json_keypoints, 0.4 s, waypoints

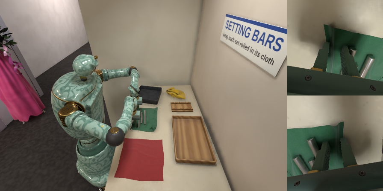R 423 -85 14, -1 0 -100, -100 2 1, 23. L 429 79 13, -1 -1 -100, 100 0 -1, 24. Base. Camera 577 -816 786, -7 82 -57, 100 5 -5
{"right": {"points": [424.4, -85.6, 133.9, 444.6, -85.9, 13.7, 402.1, -84.9, 14.1]}, "left": {"points": [429.6, 79.8, 133.3, 450.5, 78.9, 13.1, 406.7, 78.8, 13.5]}, "base": [0.0, 0.0, 0.000]}

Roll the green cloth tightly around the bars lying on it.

{"right": {"points": [426.4, -85.4, 129.7, 443.3, -85.6, 9.6, 407.5, -84.7, 9.9]}, "left": {"points": [431.0, 79.9, 130.7, 447.2, 78.9, 10.6, 413.0, 78.9, 10.8]}, "base": [-0.2, 0.1, 0.000]}
